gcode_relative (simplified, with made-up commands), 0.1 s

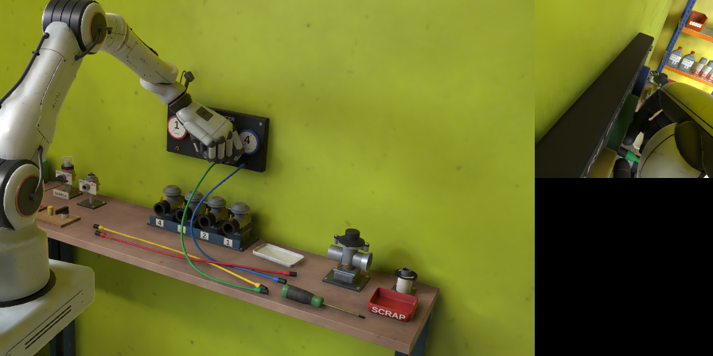R 776 -146 216, 33 -5 -94, -16 -99 0, 10, tips 23 44 155, 25 89 156, 9 62 95, -14 59 83, -31 57 76. Base. Camera -766 -673 724, 92 23 -32, 27 -96 7

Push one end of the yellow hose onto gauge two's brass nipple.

G91 G1 X0.0 Y0.0 Z0.0 A0.0 B0.0 C0.0 S11.7
M100 (index) 0.5 -1.1 0.4
M100 (middle) -1.0 1.4 2.4
M100 (ring) 0.2 -1.5 0.0
